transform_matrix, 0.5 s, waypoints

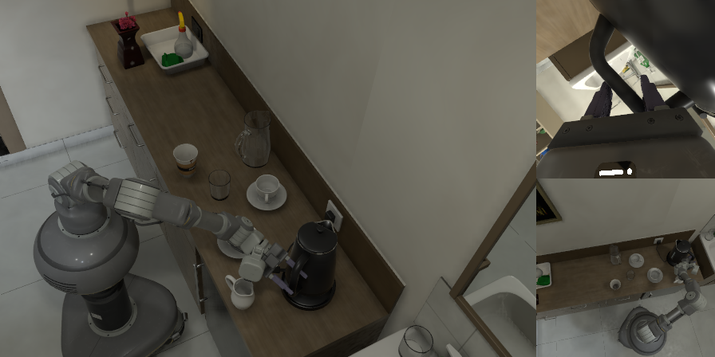R -4 -716 195, -27 -89 -37, 78 -43 46, 51. Camera -773 -796 1530, 63 16 -76, 30 -95 6
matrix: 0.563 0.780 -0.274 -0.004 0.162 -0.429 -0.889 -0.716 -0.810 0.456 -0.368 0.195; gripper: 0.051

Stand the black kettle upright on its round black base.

matrix: 0.603 0.734 -0.312 -0.015 0.116 -0.467 -0.876 -0.721 -0.789 0.492 -0.367 0.168; gripper: 0.045
